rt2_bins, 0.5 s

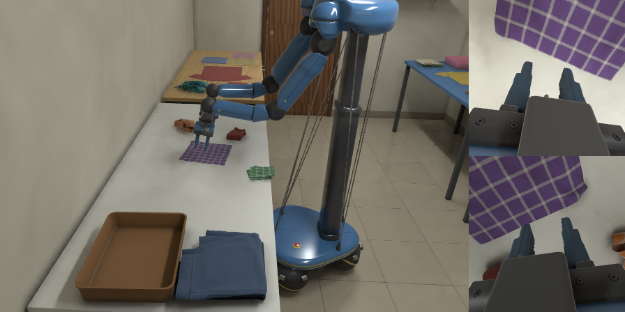R 614 -60 91, 15 1 -99, 93 -35 14, 39. L 618 163 91, 18 -2 -98, -98 0 -18, 39. Base. Camera 393 1942 950, 3 -89 -45, -100 -4 2

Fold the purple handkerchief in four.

0 124 129 129 124 131 145 140 121 129 129 132 134 130 142 128 128 128
